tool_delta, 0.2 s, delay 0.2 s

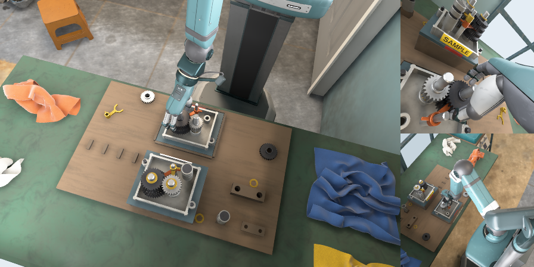R -44 747 385, 0 100 0, -60 0 -80, 69, tips 15 5 125, 24 89 125, 6 88 125. Base. Camera 858, 3 92 40, 100 -3 0

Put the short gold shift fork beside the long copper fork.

R500500457500500500499t500500500i500500500m500501500 B500500500
